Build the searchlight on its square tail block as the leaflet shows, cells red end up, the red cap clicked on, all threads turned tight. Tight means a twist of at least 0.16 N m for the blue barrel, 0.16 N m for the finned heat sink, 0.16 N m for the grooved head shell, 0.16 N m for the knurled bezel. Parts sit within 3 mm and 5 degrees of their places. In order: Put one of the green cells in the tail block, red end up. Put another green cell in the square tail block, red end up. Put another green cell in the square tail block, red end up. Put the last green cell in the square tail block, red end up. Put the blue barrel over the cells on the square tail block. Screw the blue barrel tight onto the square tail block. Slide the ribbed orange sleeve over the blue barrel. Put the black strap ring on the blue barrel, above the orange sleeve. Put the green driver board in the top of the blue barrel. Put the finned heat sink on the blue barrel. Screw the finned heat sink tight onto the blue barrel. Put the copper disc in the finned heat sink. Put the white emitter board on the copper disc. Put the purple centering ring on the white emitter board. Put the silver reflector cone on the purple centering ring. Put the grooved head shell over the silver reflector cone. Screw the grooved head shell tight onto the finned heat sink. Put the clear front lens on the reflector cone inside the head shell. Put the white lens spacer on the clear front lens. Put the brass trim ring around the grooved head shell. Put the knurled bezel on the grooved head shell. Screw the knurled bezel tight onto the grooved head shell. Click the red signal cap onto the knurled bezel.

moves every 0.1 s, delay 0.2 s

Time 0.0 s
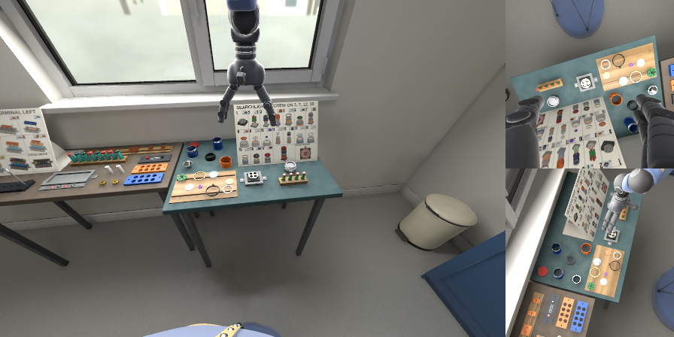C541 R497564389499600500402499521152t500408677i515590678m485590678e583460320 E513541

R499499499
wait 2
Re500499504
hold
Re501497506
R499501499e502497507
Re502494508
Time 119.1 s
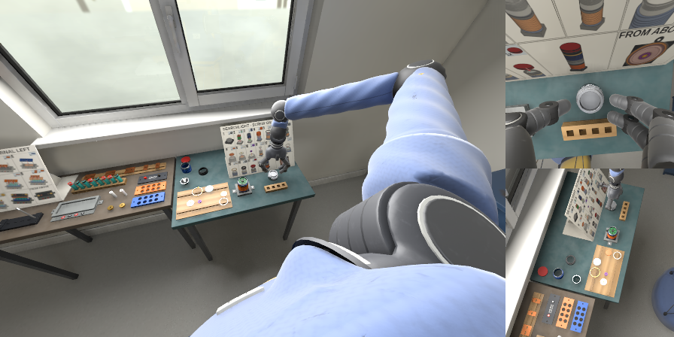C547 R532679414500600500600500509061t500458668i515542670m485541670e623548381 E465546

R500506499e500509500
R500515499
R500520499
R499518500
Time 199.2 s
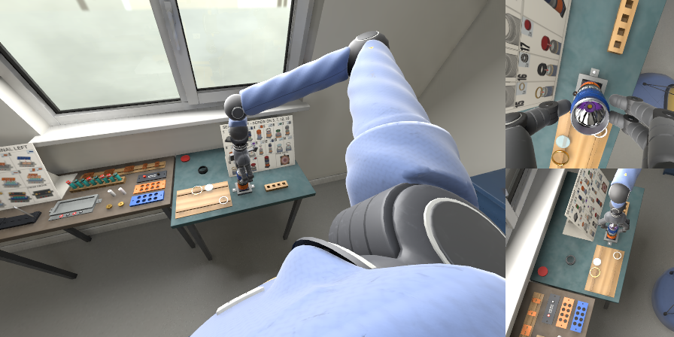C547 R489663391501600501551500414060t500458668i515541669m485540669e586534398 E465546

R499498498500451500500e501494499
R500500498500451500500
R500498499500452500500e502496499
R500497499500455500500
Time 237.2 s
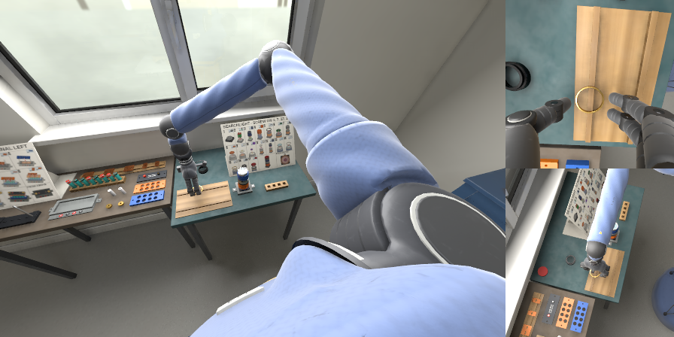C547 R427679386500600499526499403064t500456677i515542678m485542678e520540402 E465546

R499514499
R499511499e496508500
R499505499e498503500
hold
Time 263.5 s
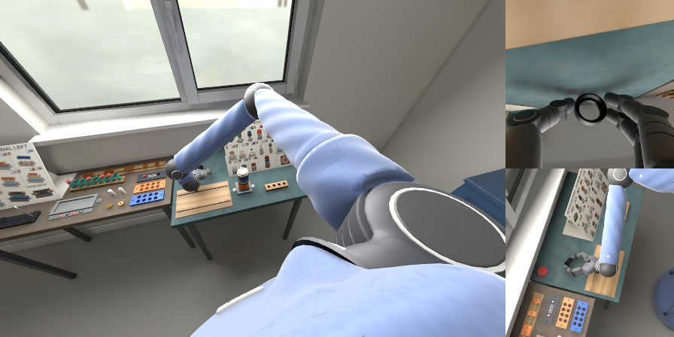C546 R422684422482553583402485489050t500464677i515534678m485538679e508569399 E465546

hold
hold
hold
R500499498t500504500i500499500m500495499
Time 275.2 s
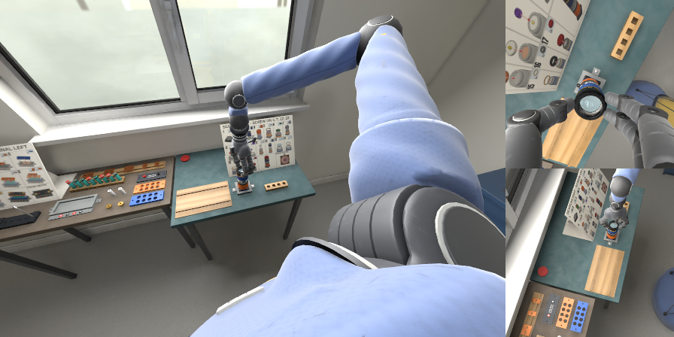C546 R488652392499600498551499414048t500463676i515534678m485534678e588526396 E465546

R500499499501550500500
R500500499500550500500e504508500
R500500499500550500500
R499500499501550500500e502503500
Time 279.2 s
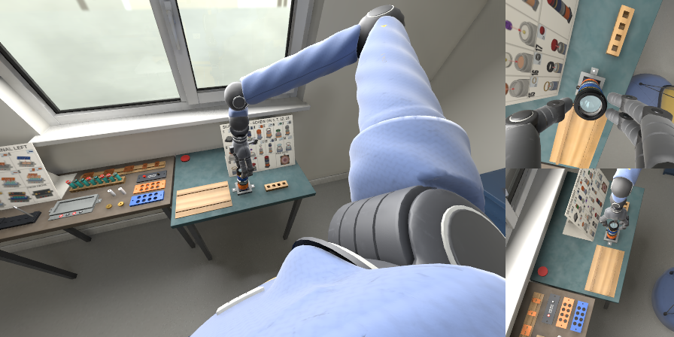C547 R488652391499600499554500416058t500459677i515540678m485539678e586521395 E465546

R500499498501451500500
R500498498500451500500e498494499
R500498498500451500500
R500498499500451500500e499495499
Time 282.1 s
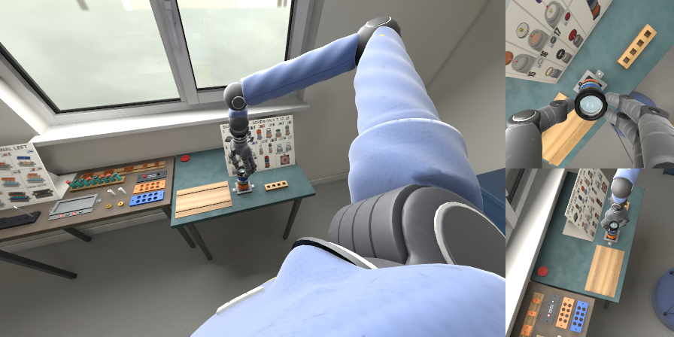C547 R489653391500600500568500427049t500464676i515535678m485535678e588527396 E465546

R499499499500549500500e502506500
R499499499500550500500
R500499499500550500500e502506500
R500500499500549500500
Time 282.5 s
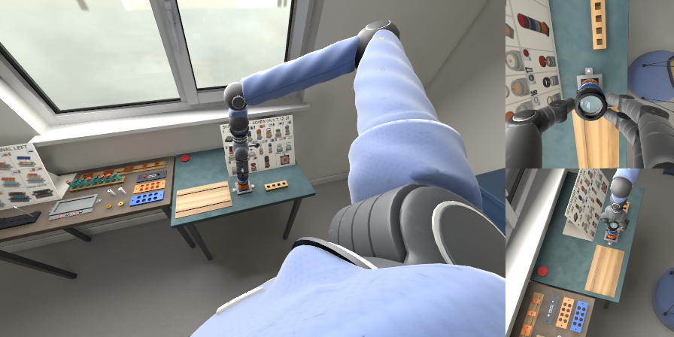C547 R489653392500600500504500400049t500464676i515535678m485535678e588528396 E465546

R500499499500549500500e503505500
R500499499500549500500
R500499499500549500500
R500500498500549500500e502507500
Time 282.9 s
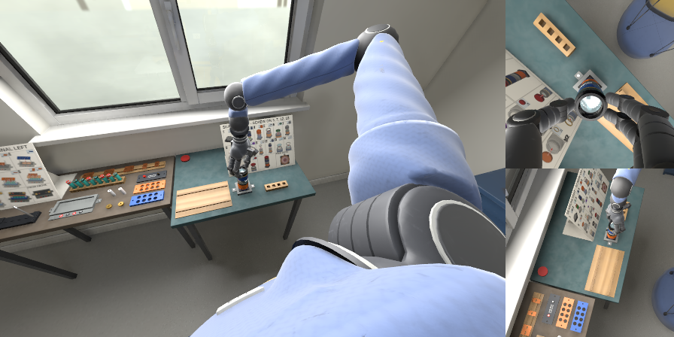C547 R489653392500600500437500423049t500464676i515535678m485535678e589530396 E465546

R499499498500549500500
R499499499500549500500e501505500
R500500499500549500500
R500499498500549500500e502503499
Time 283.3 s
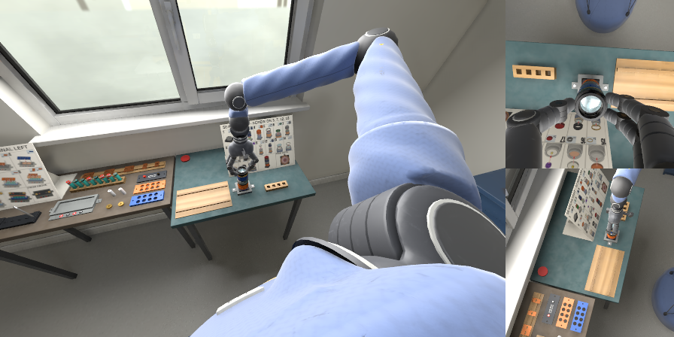C547 R489653392500600500401500483049t500464676i515535678m485535678e590533396 E465546

R500499498500550500500
R499499499500549500500
R499499499500546500500e501505500
R500500498500539499500
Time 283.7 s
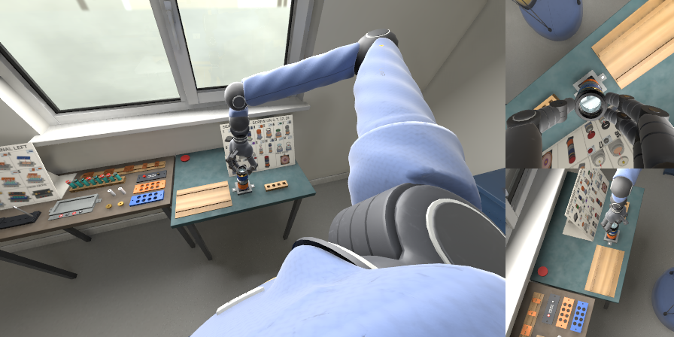C547 R489652392500600500415500552049t500464676i515535678m485535678e590533396 E465546

R500499498500528500500t500508499i500494499m500494499
R500499498501514500500t500502500i500499500m500499500
R500498499501499500500t500499500i500501500m500501500
R500498499500484500500t500498500i500503500m500503500
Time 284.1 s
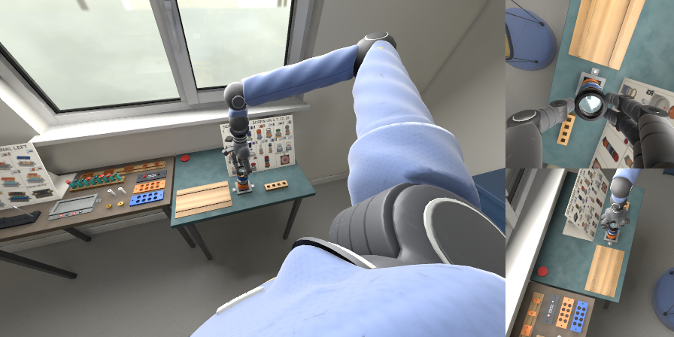C547 R489652391500600499456501590049t500464676i515535678m485535678e591535397 E465546

R500499500500471500500t500497500i500503500m500503500e501498499
R499499500500460500500
R499498499500454500500
R500498499500451500500e501499500
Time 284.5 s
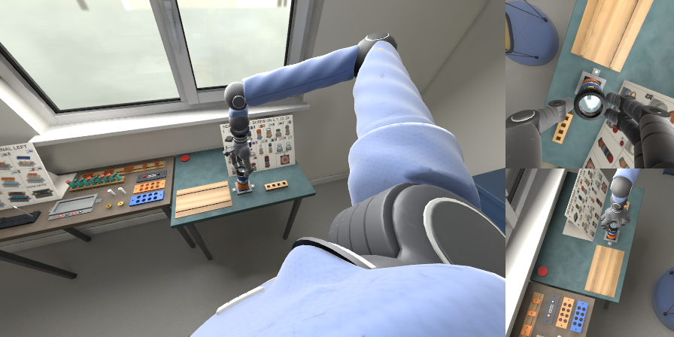C547 R489652391500600500440500580055t500461677i515538678m485538678e591534396 E465546

R500498499500450500500
R499499499500451500500i500501500e499496500
R499499499500451500500m500501500
R499498499500451500500e500495499
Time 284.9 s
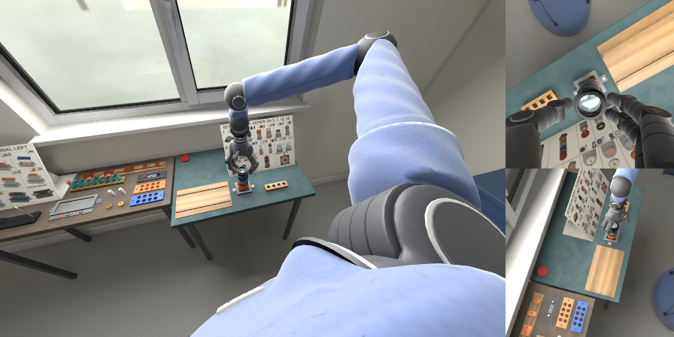C547 R489653392500600500403500523057t500460677i515539678m485538678e590534396 E465546

R499498499500451500500
R499498499501451500500
R499498499500451500500e500497500
R500499498500451500500
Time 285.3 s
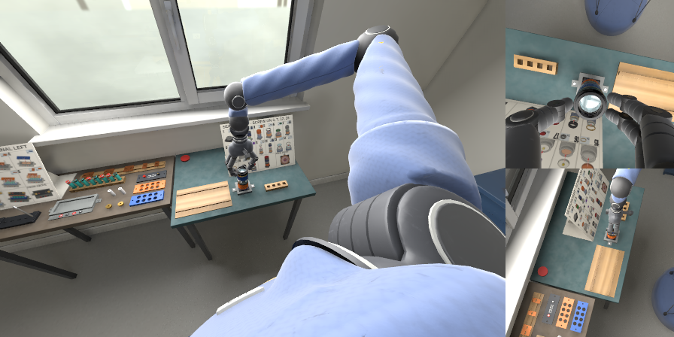C547 R489652392500600499411500454057t500460677i515539678m485539678e589531396 E465546

R499499498500451500500e500497500
R499499499500451500500
R499498499500451500500e500495499
R500498498500451500500
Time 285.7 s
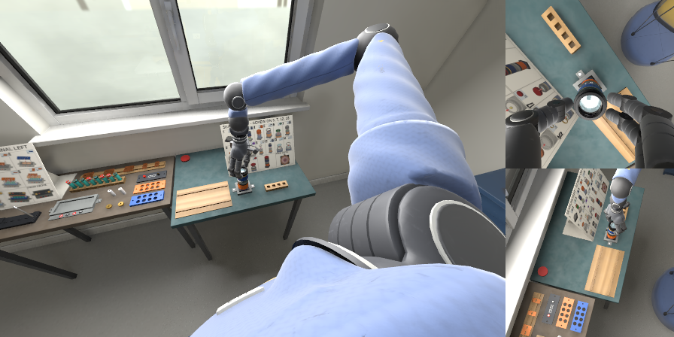C547 R489653392500600500463500407057t500460677i515539678m485539678e588530396 E465546

R500498498501451500500
R499498498500451500500e500496500
R499499498500451500500
R499498498500451500500e500497500
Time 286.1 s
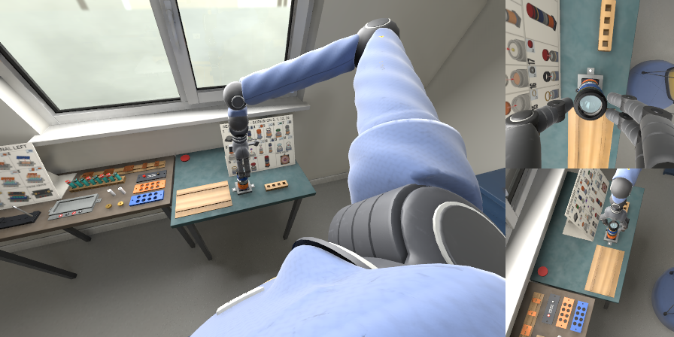C547 R489652392500600500534500406057t500460677i515539678m485539678e588527396 E465546

R500499498500451500500e501496499
R500498498500451500500
R500499498500451500500
R501498498500451500500e502497499
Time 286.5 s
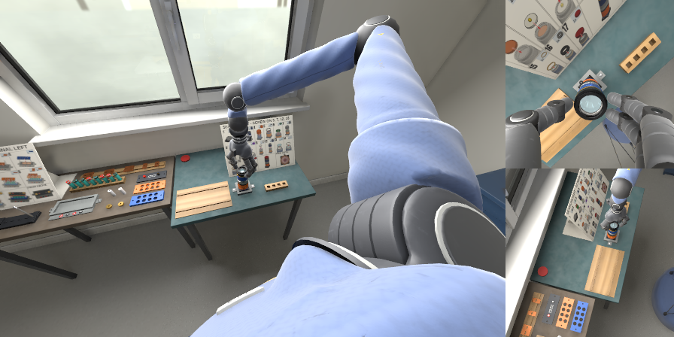C547 R488653391500600500587500451057t500460677i515539678m485539678e587525396 E465546

R501499499500451500500
R500498499500451500500e501495499
R500499498500452500500t500501500i500499500m500499500
R500498498500458500500t500503500i500498500m500498500
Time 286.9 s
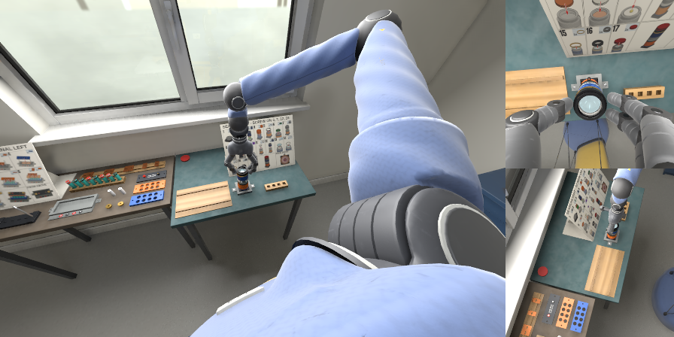C547 R489652391500600500598500520057t500460677i515539678m485539678e586523396 E465546

R500498499500467500500t500502500m500499500e502497499
R500499499500481500500t500505500i500495500m500495500
Rt500501500i500495500
R501500499500500500500i500495500m500495500
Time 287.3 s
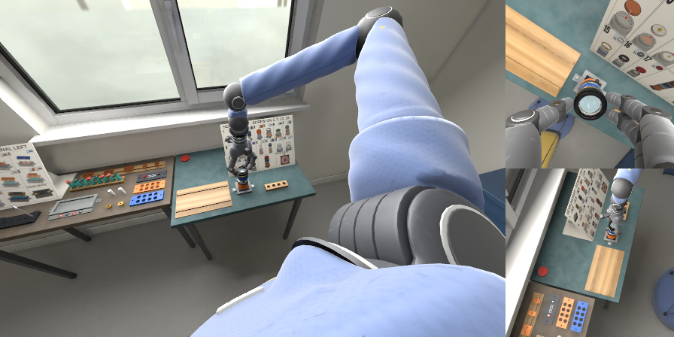C547 R489652391500600500569500573055t500461677i515538678m485538678e586521395 E465546

Rt500504499i500498500m500498500
Rt500510498i500495499m500496499
R500499498t500515496i500492498m500493498
Rm500492498
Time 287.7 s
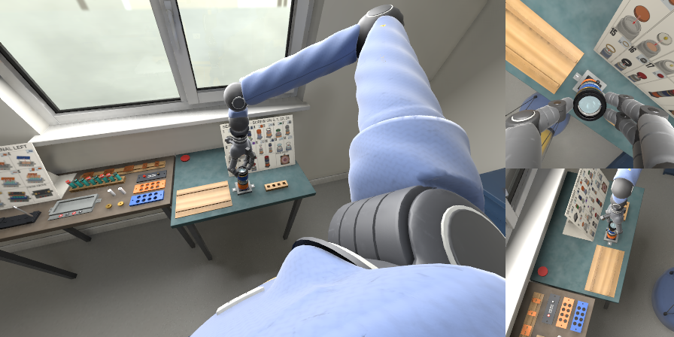C547 R489652391500600500565500576051t500461677i515534678m485535678e586521395 E465546

R500499499500505500500t500514497i500490498m500491498
R500498499500517500500
R499498498500529500500
R499499498500540500500e502505501
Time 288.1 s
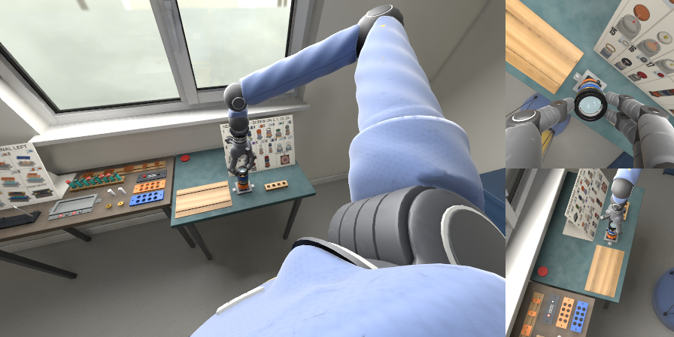C547 R489653391500600500567500575048t500464676i515535678m485535678e586521395 E465546

R499499499500547500500
R499498499500549500500e503507501
R499499498500549500500
R499498499501549500500e503505500
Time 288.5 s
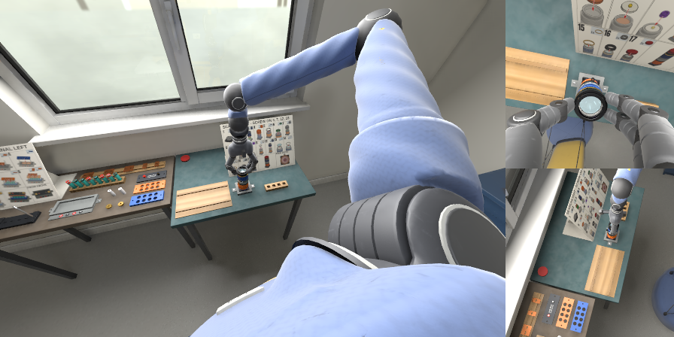C547 R489653391500600500595500530048t500464676i515535678m485535678e586523396 E465546

R500499499501549500500
R499499499500549500500e504505500
R499498499500549500500
R499498499500549500500
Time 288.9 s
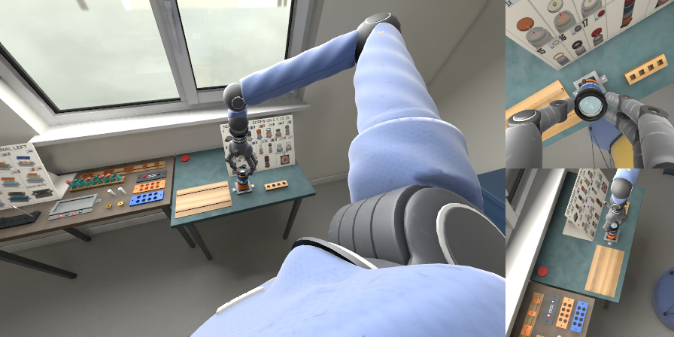C547 R489653391500600500592500460048t500464676i515535678m485535678e587525396 E465546

R500499499500550500500e504506500
R500499499501549500500
R499498499501549500500
R500499499500549500500e504508500
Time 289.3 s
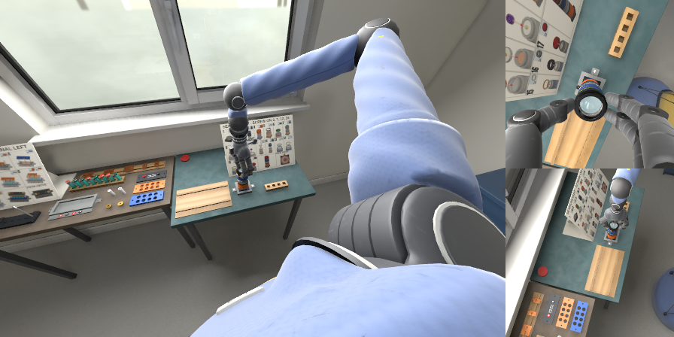C547 R489653391500600499543499410048t500464676i515535678m485535678e588527396 E465546

R500499499500550500500
R500499499500550500500e503505500
R500499499500549500500
R500498499501549500500
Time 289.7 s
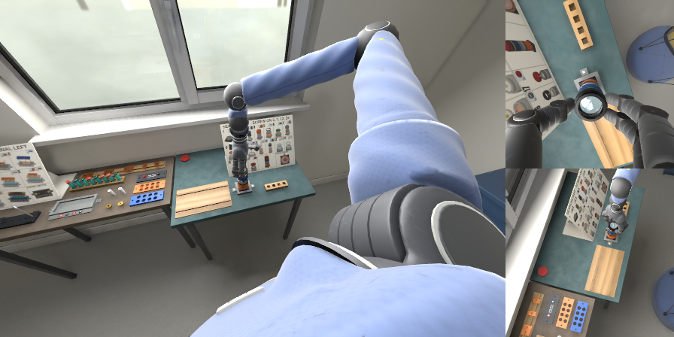C547 R489653392500600500473500404048t500464676i515535678m485535678e588529396 E465546

R500499499501549500500e503506500
R500499498500549500500
R500498498500549500500
R500499498500549500500e502506500
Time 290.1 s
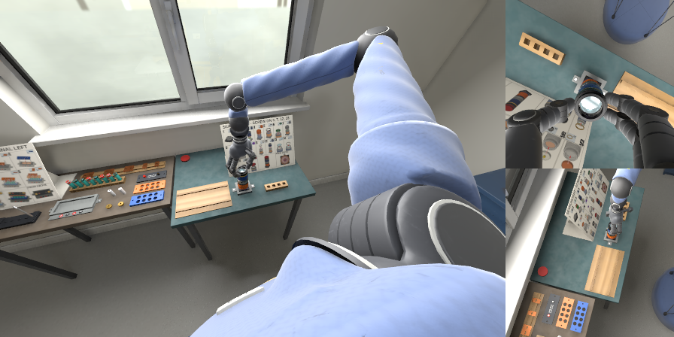C547 R489653392500600500417500445048t500464676i515535678m485535678e589532396 E465546

R500499499500549500500
R500498499500549500500e501503499
R500499498500550500500
R499499498500550500500
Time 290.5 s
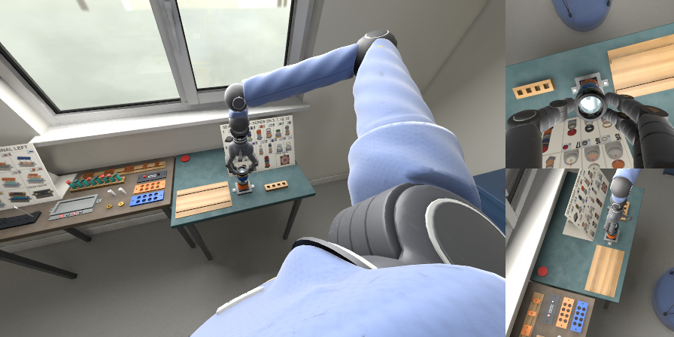C547 R489654392500600500401500513048t500464676i515535678m485535678e590534396 E465546

R500499498500548499500e501505501
R500499499500541499500
R499498499500532500500t500511498i500492498m500492499
R500498498500518500500t500504499i500497499m500497499
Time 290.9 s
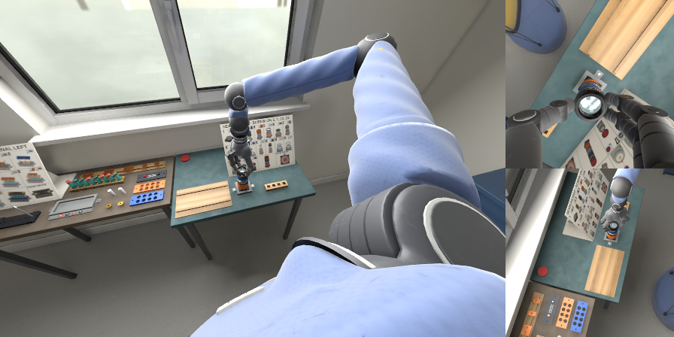C547 R489653391500600500433500575048t500464676i515534678m485535678e590535397 E465546

R500498499500504500500t500499500i500501500m500501500
R500498499500488500500t500498500i500502500m500502500e501497499
R500498499500475500500t500498500i500503500m500503500
R500497499500463500500t500498500i500503500m500503500
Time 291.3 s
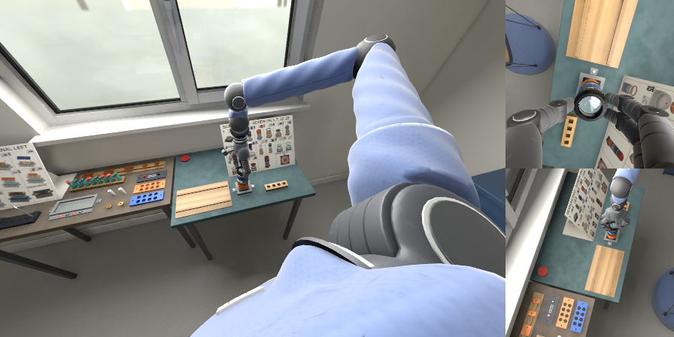C547 R489653391500600500458500591050t500463677i515535678m485536678e590536397 E465546

R500498499500456500500e501499500
R499499499500452500500
R499499499500451500500i500501500e500497500
R500499499500451500500
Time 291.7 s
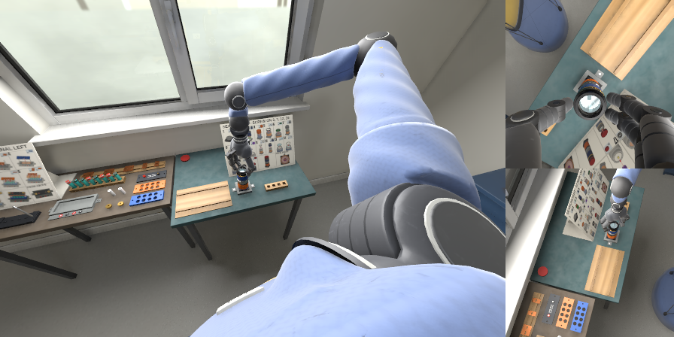C547 R489653391500600500420500560056t500460677i515538678m485538678e590534396 E465546

R500498500501450500500e500496499
R499498499501451500500
R499498499500451500500m500501500e499495499
R499498499500451500500
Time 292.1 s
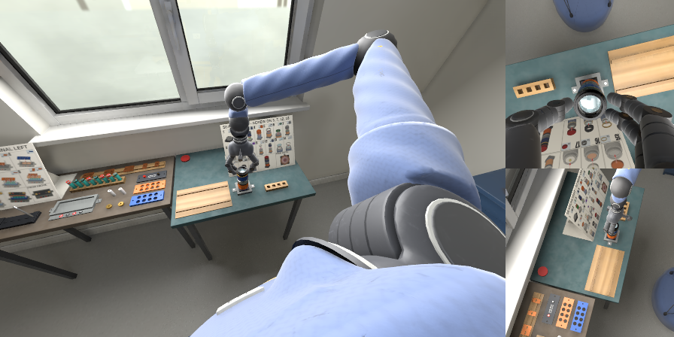C547 R489653392500600500400500493057t500460677i515539678m485539678e590533396 E465546

R499498499500450500500
R499499498500451500500e500498500
R499499498500451500500
R499498499500451500500e499497500
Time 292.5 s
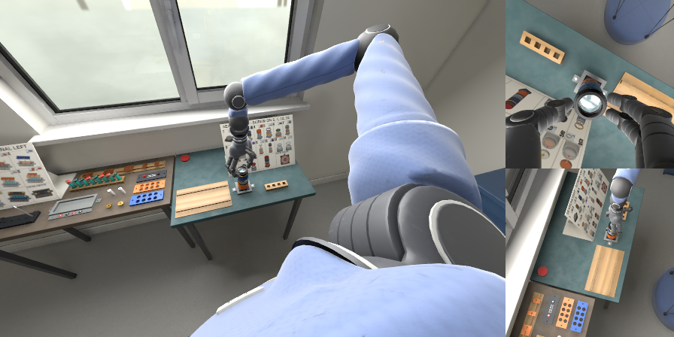C547 R489652392500600500429500429057t500460677i515539678m485539678e589530396 E465546

R499498499500451500500
R499498498500451500500t500499500e499497500
R500499498500451500500
R500499498500450500500e500495499
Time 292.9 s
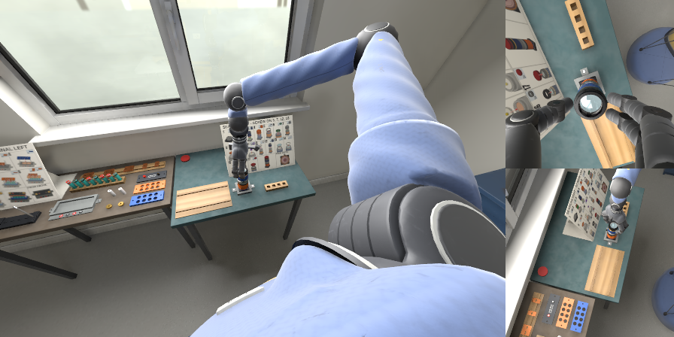C547 R488653392500600500493500400057t500460677i515539678m485539678e588529396 E465546

R500499498500451500500
R499498498501451500500e500495499
R500498498501451500500
R500498498500451500500e501496499
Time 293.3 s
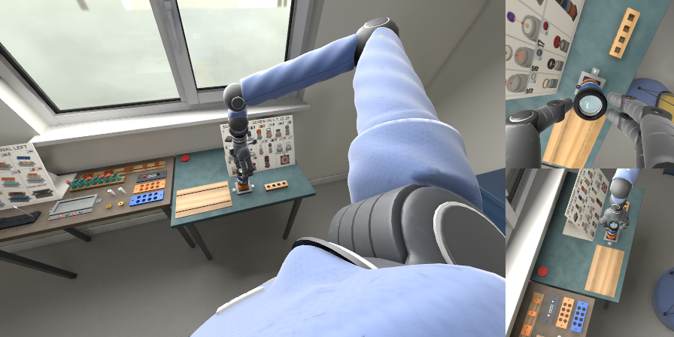C547 R488653391500600499560499420058t500459677i515539678m485539678e587527396 E465546

R500498498499451500500
R500499499500451500500e501496499
R500499499500451500500
R500498498500451500500
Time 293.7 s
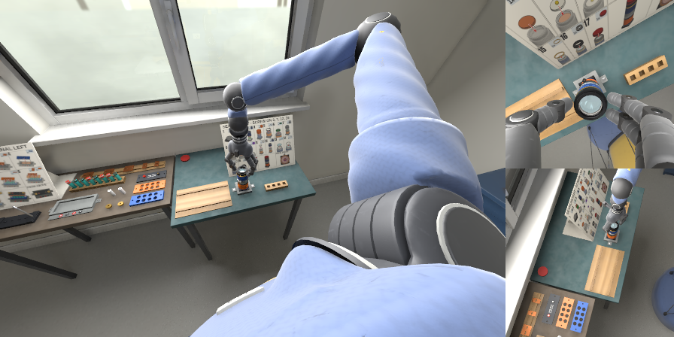C547 R488652391500600500598500479058t500459677i515539678m485539678e586524396 E465546

R501498498500451500500e502497499
R501499498500455500500t500502500i500498500m500499500
R500499499500464500500t500505499i500496499m500496500
R500499499500477500500t500505500i500495500m500495500e501500500
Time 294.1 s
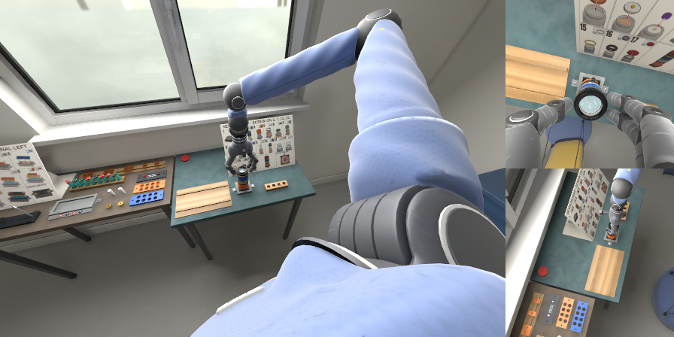C547 R489653391500600500588500548058t500459677i515539678m485539678e586522396 E465546

Rt500505500i500495500m500495500
R500499499t500499500i500501500m500495500
Rt500502500i500499500m500499500
Rt500508498i500495499m500496499
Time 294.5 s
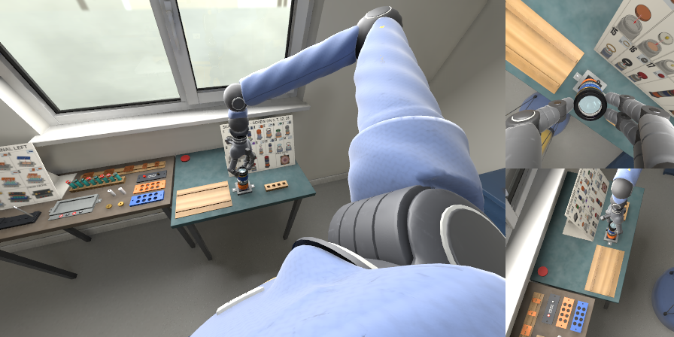C547 R489653391500600500564500577051t500462677i515536678m485536678e586522395 E465546

Rt500514497i500491498m500493498
Rt500514497i500491498m500491498
R500498498500507500500i500490498m500490498
R500498498500519500500t500513497
R499498499500531500500e503504500
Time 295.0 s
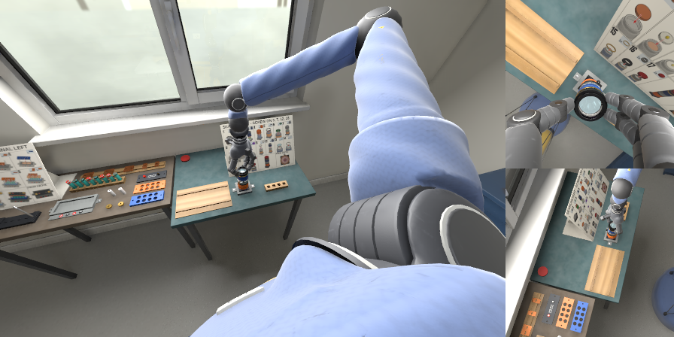C547 R489653391500600500565500576049t500464676i515535678m485534678e586522396 E465546

R499498499500541500500
R499498498501547500500e503507501
R499499498501549500500e503506501
R499498499500549500500
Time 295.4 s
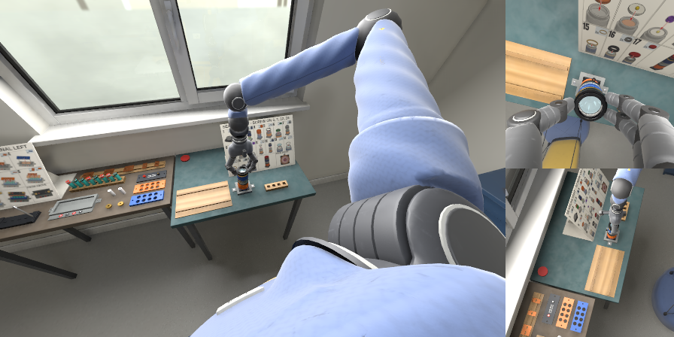C547 R489653391500600500593500536048t500464676i515535678m485534678e586523396 E465546

R499498499500549500500e504506500
R499499499500550500500
R499498499500550500500e503505500
R499498499500551500500
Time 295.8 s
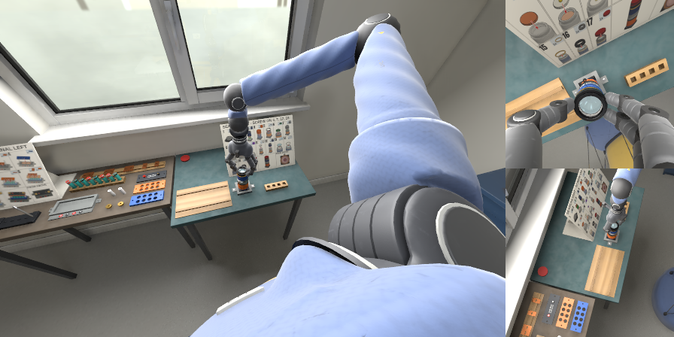C547 R488653391500600500594500466048t500464676i515535678m485534678e587525396 E465546

R499498499501551500500
R499499499501550500500e503507501
R500499499500551500500
R500498499500551500500e504506500
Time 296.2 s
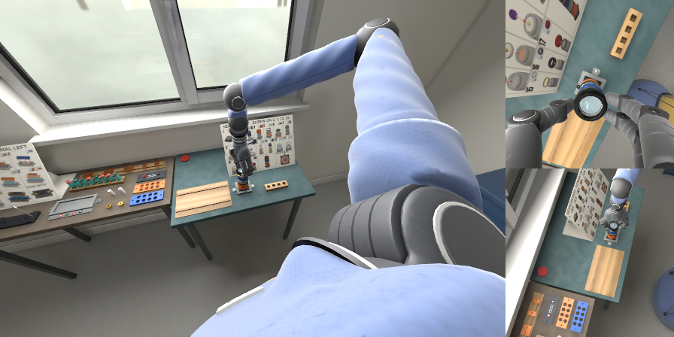C547 R488653391500600500547500412048t500464676i515535678m485534678e587527396 E465546

R500499499500551500500
R500499499500550500500e503506500
R500499499500550500500
R500498499501551500500e503506500
